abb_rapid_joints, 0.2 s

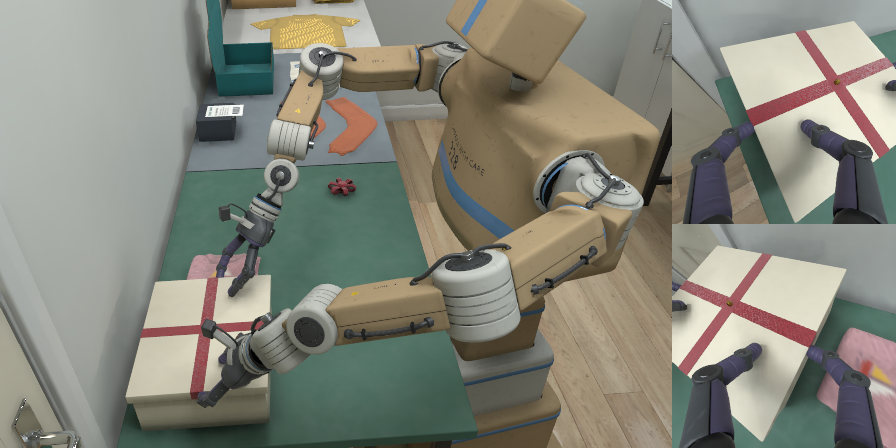R joints 98 8 -113 78 -35 -16 -123, 584 -14 913, 58 36 -73, 29 -93 -24, 52, tips 0 -34 146, 0 34 147. L joints 99 31 -120 66 -24 20 -161, 623 209 916, 45 -49 -75, -56 -80 19, 53, tips 0 28 145, 0 -42 147. Torso joints 472. Base. Camera 573 863 1694, -19 -78 -60, -97 24 -1
T_ROB_R: MoveAbsJ [98.1,8.0,-113.1,77.7,-35.3,-16.4,-123.3], vmax, fine, tool0;
T_ROB_R: g_MoveTo 51.6;
T_ROB_R: Set_thumb [0.0,-34.2,146.4];
T_ROB_R: Set_index [0.0,34.0,146.7];
T_ROB_L: MoveAbsJ [99.3,31.2,-120.4,65.9,-23.9,19.8,-160.6], vmax, fine, tool0;
T_ROB_L: g_MoveTo 53.1;
T_ROB_L: Set_thumb [0.0,27.6,145.1];
T_ROB_L: Set_index [0.0,-42.0,146.6];
Set_torso [471.8];
Set_base [0.0,0.0,0.0];

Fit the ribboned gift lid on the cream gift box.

T_ROB_R: MoveAbsJ [98.8,8.1,-112.6,78.1,-35.5,-15.9,-123.2], vmax, fine, tool0;
T_ROB_R: g_MoveTo 36.4;
T_ROB_R: Set_thumb [0.0,-34.3,146.6];
T_ROB_R: Set_index [0.0,21.4,144.7];
T_ROB_L: MoveAbsJ [100.1,31.3,-120.2,66.6,-24.3,20.3,-160.4], vmax, fine, tool0;
T_ROB_L: g_MoveTo 38.2;
T_ROB_L: Set_thumb [0.0,27.5,145.2];
T_ROB_L: Set_index [0.0,-26.9,145.4];
Set_base [0.0,-0.1,0.0];
